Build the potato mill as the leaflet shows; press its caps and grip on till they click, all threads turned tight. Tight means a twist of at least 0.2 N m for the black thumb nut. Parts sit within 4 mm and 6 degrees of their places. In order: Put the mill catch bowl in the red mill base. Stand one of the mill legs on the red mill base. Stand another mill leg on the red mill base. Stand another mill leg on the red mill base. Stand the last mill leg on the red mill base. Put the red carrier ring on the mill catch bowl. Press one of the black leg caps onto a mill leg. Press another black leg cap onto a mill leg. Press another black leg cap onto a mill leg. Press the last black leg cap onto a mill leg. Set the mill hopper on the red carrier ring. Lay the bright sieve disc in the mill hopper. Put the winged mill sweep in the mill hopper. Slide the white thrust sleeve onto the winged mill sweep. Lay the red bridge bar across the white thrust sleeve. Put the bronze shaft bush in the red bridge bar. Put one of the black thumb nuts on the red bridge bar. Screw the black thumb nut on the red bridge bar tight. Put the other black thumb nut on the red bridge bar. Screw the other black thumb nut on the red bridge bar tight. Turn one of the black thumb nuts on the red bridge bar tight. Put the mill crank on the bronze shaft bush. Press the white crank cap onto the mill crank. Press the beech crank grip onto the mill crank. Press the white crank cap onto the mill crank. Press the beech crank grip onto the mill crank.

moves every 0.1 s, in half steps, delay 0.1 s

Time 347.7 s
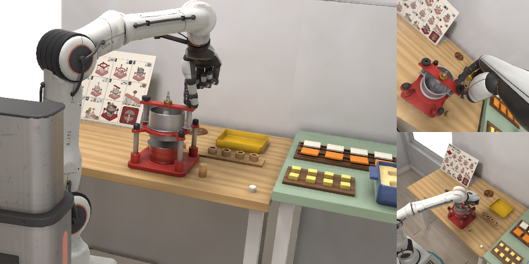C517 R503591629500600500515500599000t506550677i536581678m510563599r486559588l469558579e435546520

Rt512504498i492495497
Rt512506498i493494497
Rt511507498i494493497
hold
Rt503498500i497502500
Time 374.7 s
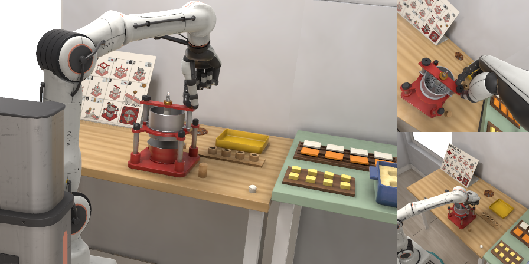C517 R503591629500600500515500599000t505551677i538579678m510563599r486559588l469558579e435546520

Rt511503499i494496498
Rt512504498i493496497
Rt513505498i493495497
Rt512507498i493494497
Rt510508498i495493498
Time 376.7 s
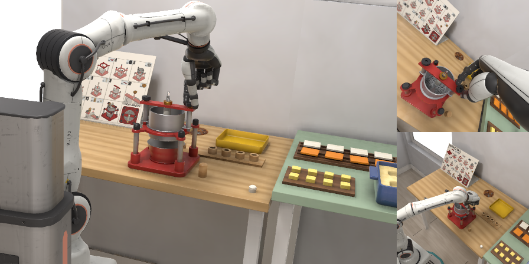C517 R503591629500600500515500599000t505551677i537580678m510563599r486559588l469558579e435546520

Rt512503498i493496497
Rt512504498i493495497
Rt511506498i493494497
Rt510507498i494493498
Rt508509498
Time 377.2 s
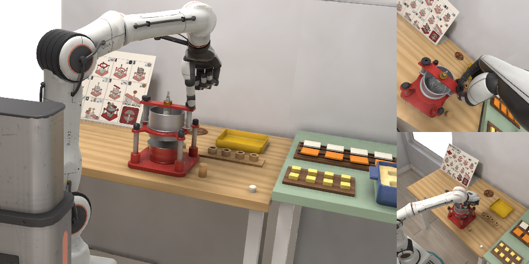C517 R503591629500600500515500599009t515544677i527585678m510563599r486559588l469558579e435546520

Rt504499500i498502500
Rt502496500i500505500
Rt500496500i501505500
Rt494498500i506502500
Rt486503500i512497500
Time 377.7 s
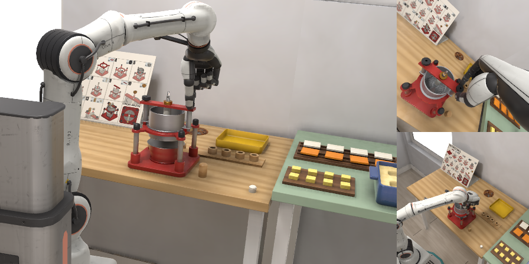C517 R503591629500600500515500599015t521540677i523590678m510563599r486559588l469558579e435546520

Rt483508500i515493500
Rt487510499i512491499
Rt496509499i505492499
Rt504509499i498491498
Rt507509499i494491498
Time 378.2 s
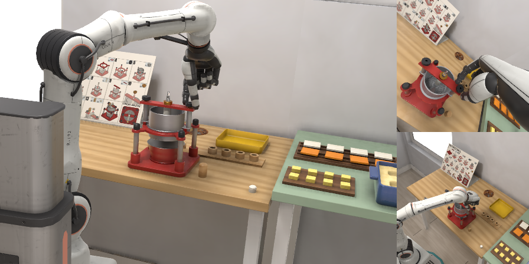C517 R503591629500600500515500599000t503550676i540580677m510563599r486559588l469558579e435546520

Rt508505500i495494499
Ri496495499
Rt509503500i496496498
Rt509503499i494496498
Rt511503498i493496497
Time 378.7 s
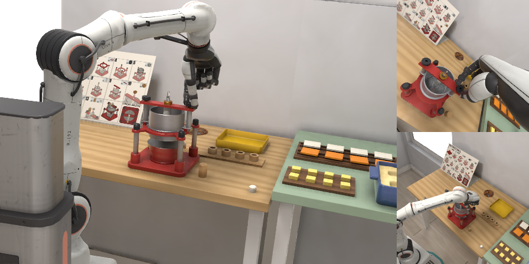C517 R503591629500600500515500599000t506550677i536580678m510563599r486559588l469558579e435546520

Rt512504498i493496497
Rt512506498i493495497
Rt511507498i494494498
Rt509508498i495493498
Rt505500500i497501500
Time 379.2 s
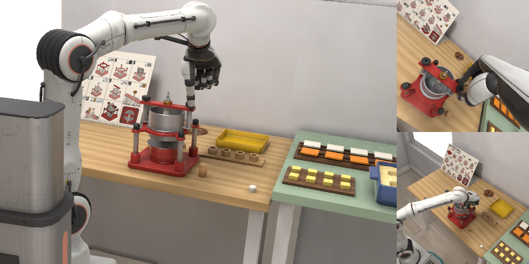C517 R503591629500600500515500599009t517544677i525586678m510563599r486559588l469558579e435546520

Rt503497500i499504500
Rt501496500i500505500
Rt497497500i504503500
Rt489501500i510500500
Rt483506500i515494500
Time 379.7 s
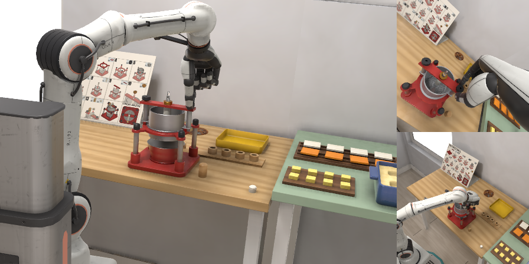C517 R503591629500600500515500599016t520540677i523590678m510563599r486559588l469558579e435546520

Rt484509500i514492500
Rt492509499i507491499
Rt501509499i500492499
Rt507509499i495491498
Rt508508499i495492498
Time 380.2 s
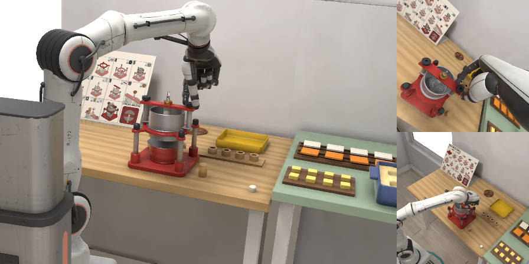C517 R503591629500600500515500599000t502550676i540580677m510563599r486559588l469558579e435546520

Rt507504500i496495499
Rt508503500i496495498
Rt509503500i495496498
Rt511503499i494496498
Rt512504498i493496497
